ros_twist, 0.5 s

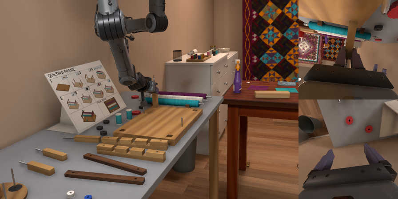R 380 -430 1036, 0 0 -100, 0 100 0, 94. L 52 -162 917, 0 -91 -42, 100 0 0, 21. Base. Camera -554 1149 1262, 42 -87 -26, -90 -42 -6

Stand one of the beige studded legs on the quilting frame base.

right_twist: {linear: {x: 0.000, y: 0.000, z: 0.000}, angular: {x: 0.00, y: 0.00, z: 0.00}}
right_gripper: {position: 0.094}
left_twist: {linear: {x: -0.001, y: -0.001, z: -0.024}, angular: {x: 0.00, y: 0.00, z: 0.00}}
left_gripper: {position: 0.000}
cmd_vel: {linear: {x: 0.000, y: 0.000}, angular: {z: 0.000}}
